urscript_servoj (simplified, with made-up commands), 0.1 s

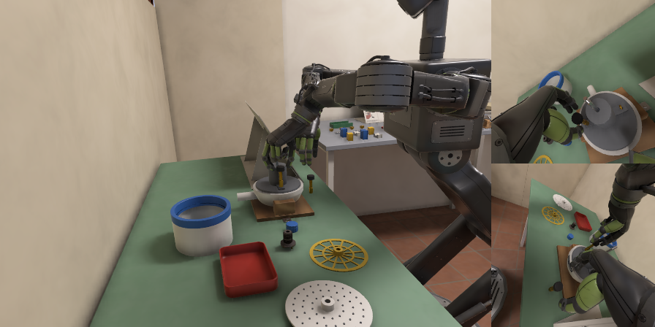R joints 96 39 -99 126 73 -50 30, 371 -12 126, 0 0 -100, 44 90 0, 68, tips 15 5 124, 24 89 126, 6 89 126, -10 40 66, -22 39 59. L joints 103 38 -102 120 59 -82 99, 478 118 151, 1 -6 -100, -97 -23 0, 33, tips 15 -23 125, 23 -70 125, 6 -71 125, -10 -40 66, -22 -39 59. Torso joints 393. Base. Camera 519 1033 457, 6 -95 -31, -100 -4 -7
right: servoj([1.6792, 0.6732, -1.7229, 2.1941, 1.2736, -0.8691, 0.5309])
right: rq_move(73)
right: set_thumb([0.015, 0.005, 0.124])
right: set_index([0.024, 0.089, 0.126])
right: set_middle([0.006, 0.089, 0.126])
right: set_ring([-0.010, 0.040, 0.066])
right: set_little([-0.022, 0.039, 0.059])
left: servoj([1.7990, 0.6719, -1.7822, 2.0859, 1.0369, -1.4370, 1.7340])
left: rq_move(168)
left: set_thumb([0.015, -0.023, 0.125])
left: set_index([0.023, -0.070, 0.125])
left: set_middle([0.006, -0.071, 0.125])
left: set_ring([-0.010, -0.040, 0.066])
left: set_little([-0.022, -0.039, 0.059])
set_torso([0.393])
set_base([0.000, 0.000, 0.0000])

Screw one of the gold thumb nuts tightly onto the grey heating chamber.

right: servoj([1.6791, 0.6731, -1.7229, 2.1950, 1.2725, -0.8690, 0.5322])
right: rq_move(74)
right: set_index([0.024, 0.088, 0.126])
right: set_middle([0.006, 0.088, 0.126])
right: set_little([-0.021, 0.039, 0.058])
left: servoj([1.7753, 0.6262, -1.7535, 2.0556, 1.0698, -1.5601, 1.9558])
left: set_index([0.024, -0.071, 0.125])
left: set_middle([0.007, -0.072, 0.125])
left: set_ring([-0.010, -0.041, 0.065])
left: set_little([-0.021, -0.039, 0.060])
set_base([0.000, 0.000, -0.0001])
